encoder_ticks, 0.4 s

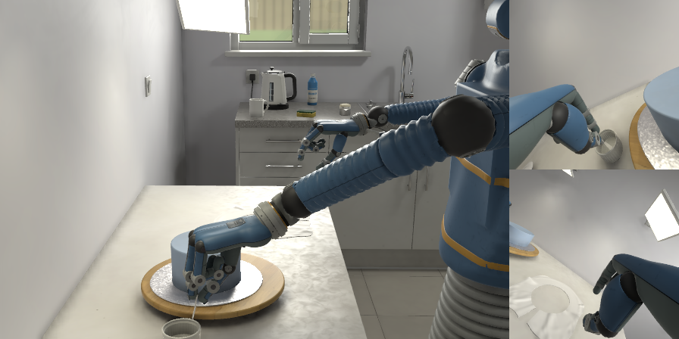R joints 123 120 44 125 -116 -16 4, 538 -551 192, 53 11 -84, 82 17 54, 36, tips 26 31 198, 27 117 200, 11 70 120, -18 65 106. L joints 100 46 52 94 23 51 -73, 860 404 131, 34 10 -94, -90 -27 -35, 0, tips 26 -59 198, 31 -84 200, 11 -72 101, -18 -69 90. Torso joints 278. Camera 703 1648 765, 2 -96 -27, -100 -2 0
3447,3411,2549,3474,725,1867,2092,36,26,31,198,27,117,200,11,70,120,-18,65,106,3181,2570,2640,3122,2313,2632,1215,0,26,-59,198,31,-84,200,11,-72,101,-18,-69,90,278

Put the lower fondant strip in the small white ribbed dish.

3445,3411,2549,3474,727,1870,2089,36,26,32,198,26,117,199,11,70,119,-19,65,106,3165,2533,2648,3025,2358,2591,1186,0,27,-69,195,33,-75,197,11,-72,102,-18,-68,91,279
